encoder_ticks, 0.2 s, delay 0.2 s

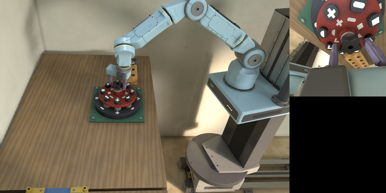R joints 11 50 14 76 -32 65 -63, 680 -33 128, 0 0 -100, 78 -62 0, 59. Torso joints 580. Camera 926 880 880, -28 -71 -65, -95 30 7
2171,2621,2212,2908,1689,2792,1330,59,580

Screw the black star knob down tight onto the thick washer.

2251,2634,2320,2913,1583,2814,848,59,580
